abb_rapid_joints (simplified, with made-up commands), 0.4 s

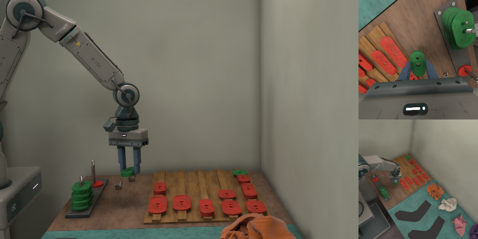R joints 13 24 21 118 -12 40 -49, 492 37 116, 1 0 -100, -91 42 0, 37. Torso joints 497. Base. Camera 655 -1321 478, -1 99 -16, 100 0 -3
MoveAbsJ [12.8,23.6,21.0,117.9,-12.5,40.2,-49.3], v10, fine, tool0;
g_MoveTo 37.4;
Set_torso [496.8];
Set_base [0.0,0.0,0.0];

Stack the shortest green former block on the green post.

MoveAbsJ [22.3,13.8,29.3,131.5,-10.3,36.9,-75.2], v200, fine, tool0;
g_MoveTo 28.4;
Set_base [-0.2,0.0,0.0];
